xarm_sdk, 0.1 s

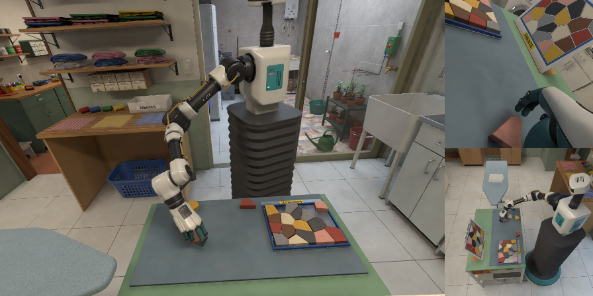R 377 -511 40, 0 0 -100, 90 43 0, 62, tips 15 9 124, 24 85 125, 6 85 125, -10 40 66, -21 39 60. Base. Camera 878 -559 674, -82 29 -49, 36 93 -6
arm.set_servo_cartesian([376.9, -511.4, 39.9, 179.9, -0.2, 115.5])
arm.set_gripper_position(547)
arm.move_thumb(14.7, 8.5, 124.5)
arm.move_index(23.6, 85.3, 125.0)
arm.move_middle(6.4, 85.4, 125.0)
arm.move_ring(-9.7, 40.4, 66.0)
arm.move_little(-21.0, 38.7, 59.9)
base.move(0.0, 0.0, 0.0)

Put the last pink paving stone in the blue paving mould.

arm.set_servo_cartesian([376.8, -511.1, 34.0, 179.9, -0.1, 115.5])
arm.set_gripper_position(422)
arm.move_thumb(14.7, 18.5, 124.5)
arm.move_index(23.6, 75.3, 125.0)
arm.move_middle(6.4, 76.4, 125.0)
arm.move_ring(-9.7, 40.3, 66.0)
arm.move_little(-20.8, 38.7, 60.0)
base.move(0.1, -0.3, 0.0)
